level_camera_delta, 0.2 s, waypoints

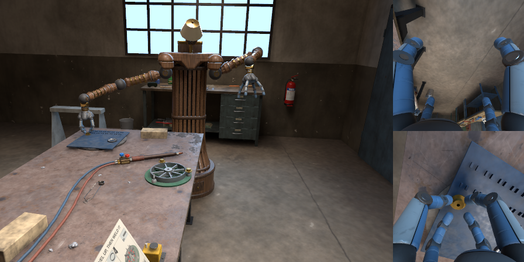R -934 755 2271, 0 100 1, 92 0 -40, 44, tips 0 -32 179, 32 0 179, 0 32 179, -32 0 179. L 466 408 2267, 7 95 -32, 55 23 80, 195, tips 0 110 179, 110 0 179, 0 -110 179, -110 0 179. Base. Camera 1571, 1 31 95, 100 -3 0

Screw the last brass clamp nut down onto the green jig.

R500518500500501500500t500499499i500501500m499501500r500499500 L500500500 B500500500
